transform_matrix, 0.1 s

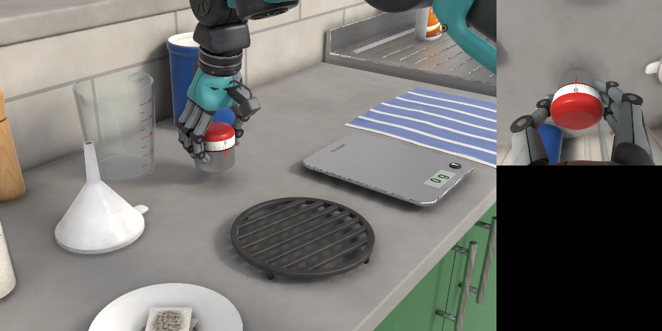R 397 -579 62, 10 -15 -98, 84 55 0, 56, tips 0 -39 122, 19 26 123, 0 32 123, -19 27 123. Camera 402 214 404, -7 -90 -43, -100 8 -1
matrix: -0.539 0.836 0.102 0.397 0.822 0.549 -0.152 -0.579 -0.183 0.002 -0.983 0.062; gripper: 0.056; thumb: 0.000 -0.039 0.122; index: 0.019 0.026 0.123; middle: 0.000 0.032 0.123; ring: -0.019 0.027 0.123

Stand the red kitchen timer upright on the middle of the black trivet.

matrix: -0.539 0.836 0.102 0.378 0.822 0.549 -0.153 -0.545 -0.184 0.001 -0.983 0.084; gripper: 0.042; thumb: 0.000 -0.013 0.117; index: 0.019 0.013 0.120; middle: 0.000 0.018 0.121; ring: -0.019 0.014 0.120
